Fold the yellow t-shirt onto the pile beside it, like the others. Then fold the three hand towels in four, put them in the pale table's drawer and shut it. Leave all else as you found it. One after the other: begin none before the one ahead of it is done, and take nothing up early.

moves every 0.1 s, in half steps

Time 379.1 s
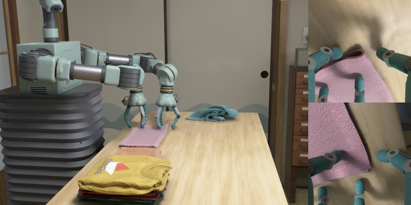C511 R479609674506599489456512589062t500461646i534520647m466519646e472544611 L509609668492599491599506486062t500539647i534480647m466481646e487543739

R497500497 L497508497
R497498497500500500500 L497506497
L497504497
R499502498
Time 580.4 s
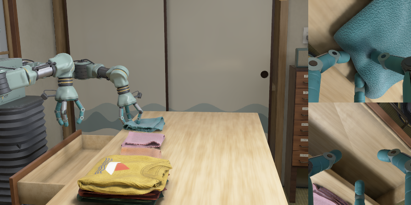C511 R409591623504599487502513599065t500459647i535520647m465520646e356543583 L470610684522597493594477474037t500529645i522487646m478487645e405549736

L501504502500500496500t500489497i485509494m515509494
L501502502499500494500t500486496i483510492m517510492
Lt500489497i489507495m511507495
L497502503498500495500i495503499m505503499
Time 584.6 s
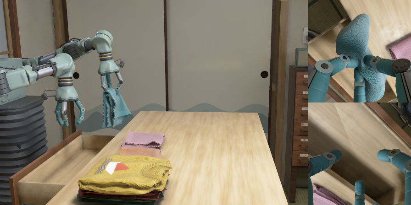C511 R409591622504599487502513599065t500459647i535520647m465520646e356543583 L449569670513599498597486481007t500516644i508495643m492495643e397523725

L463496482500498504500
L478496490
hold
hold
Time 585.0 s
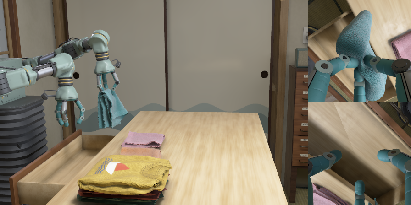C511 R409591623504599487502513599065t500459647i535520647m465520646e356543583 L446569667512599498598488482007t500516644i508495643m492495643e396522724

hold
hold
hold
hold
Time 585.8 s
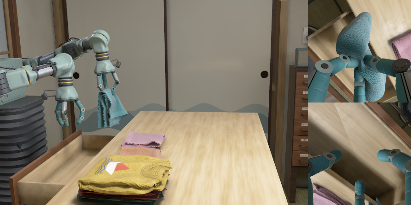C511 R409591623504599487502513599065t500459647i535520647m465520646e356543583 L446569667512599498598488482007t500516644i508495643m492495643e396522724

hold
hold
hold
hold
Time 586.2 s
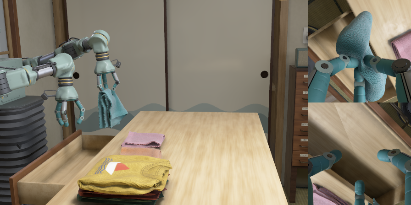C511 R409591623504599487502513599065t500459647i535520647m465520646e356543583 L446569667512599498598488482007t500516644i508495643m492495643e396522724

hold
hold
hold
hold
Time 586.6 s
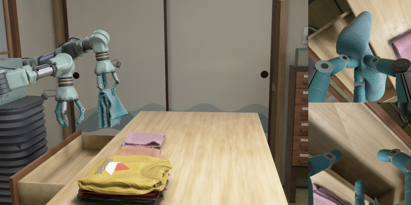C511 R409591623504599487502513599065t500459647i535520647m465520646e356543583 L446569667512599498598488482007t500516644i508495643m492495643e396522724

hold
hold
hold
hold
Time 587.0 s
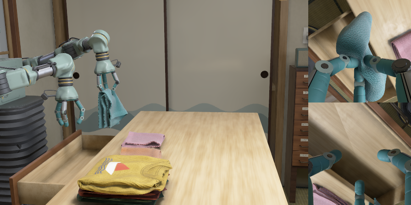C511 R409591623504599487502513599065t500459647i535520647m465520646e356543583 L446569667512599498598488482007t500516644i508495643m492495643e396522724

hold
hold
hold
hold
hold
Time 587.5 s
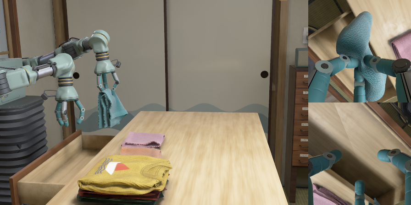C511 R409591623504599487502513599065t500459647i535520647m465520646e356543583 L446569667512599498598488482007t500516644i508495643m492495643e396522724

hold
hold
L493500503
L489502505498498501500
L485504505
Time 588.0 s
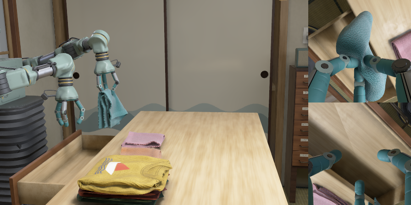C511 R409591623504599487502513599065t500459647i535520647m465520646e356543583 L445569667512599498598488482007t500516644i508495643m492495643e396522724

L482506504498496501500
L477508502498496501500
L474510501497494499500
L472512502497492499500
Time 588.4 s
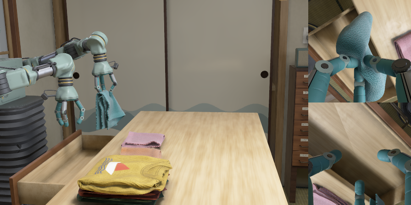C511 R409591623504599487502513599065t500459647i535520647m465520646e356543583 L443571667512599498598488484007t500516644i508495643m492495643e398522728

L474514501497492499500
L479520503498492501500
L486526502498494501500i478512484
L488534503500494500500
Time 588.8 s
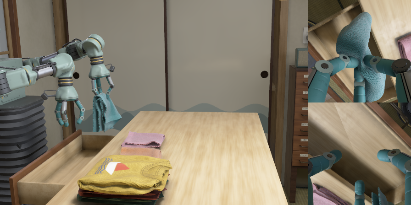C511 R409591623504599487502513599065t500459647i535520647m465520646e356543583 L439574667512599497599488489007t500516644i509495643m492495643e399524731

L491540504499494498500
L493544503499492498500m521513484
L495546504
L499546503498496496500
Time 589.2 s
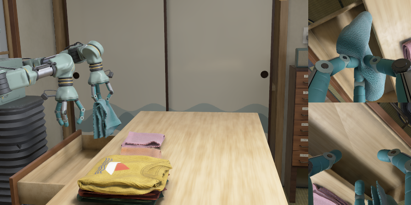C511 R409591623504599487502513599065t500459647i535520647m465520646e356543583 L438581667513599497599487492007t500516644i509495643m492495643e401528733

L503544501
L509542500498498495500
L517540499
L522538499499498494500
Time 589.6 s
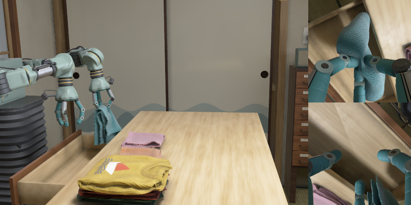C511 R409591623504599487502513599065t500459647i535520647m465520646e356543583 L440589667515599497599485494007t500516644i509495643m492495643e402533734

L525538497499500494500
L525538497499500494500e502538484
L525538497498500495500e502542486
L525538497498500495500
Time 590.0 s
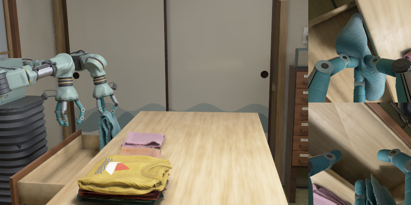C511 R409591623504599487502513599065t500459647i535520647m465520646e356543583 L445596666518598496598482494007t500516644i509496643m492495643e403538732

L525540497499500492500
L523540498499500492500
L519540498499500492500
L509538500499500492500
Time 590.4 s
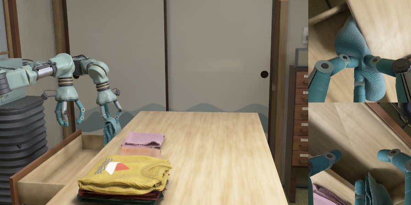C511 R409591623504599487502513599065t500459647i535520647m465520646e356543583 L449603665522597496597478494007t500516644i509496643m492495643e403544731

L496538502t500481490
L483536506500502496500
L473536508
L467534509499502498500
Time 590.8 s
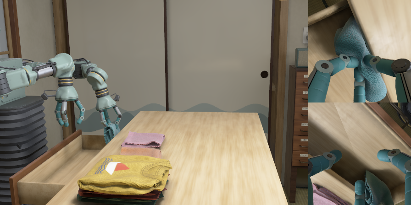C511 R409591623504599487502513599065t500459647i535520647m465520646e356543583 L448610665524597495597475493007t500516645i509496643m492495643e404548733

L465534509499502498500
L464534508499502498500
L464532508
L464530508500502500500
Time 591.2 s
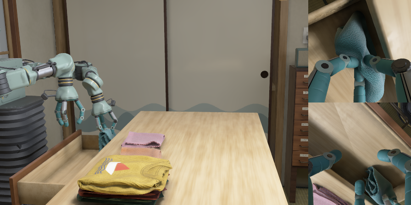C511 R409591623504599487502513599065t500459647i535520647m465520646e356543583 L442616666525597495596474492007t500516645i509496643m492495643e405551736

L462530508
L463530510500502500500
L465530509500502500500
L464530508
